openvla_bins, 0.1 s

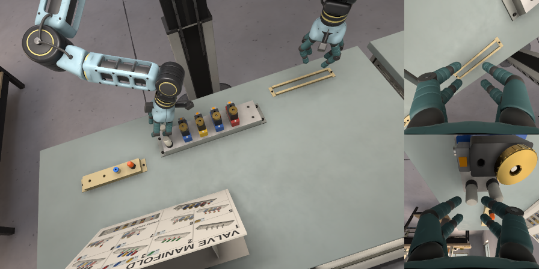R -144 -25 780, -29 52 81, 26 85 -45, 33, tips 19 -25 131, 19 24 131, -19 25 131, -19 -25 131. L 347 -234 720, 14 44 89, -90 -33 30, 35, tips 18 26 131, 19 -26 131, -19 -26 131, -19 26 131. Base. Camera 763, -14 -43 -89

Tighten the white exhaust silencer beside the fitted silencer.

128 128 128 128 128 128 76 128 128 128 128 128 128 128 128 128 128 128 128 128 128 128 128 128 128 81 128 128 128 128 128 128 128 128 128 128 128 128 128 128 128
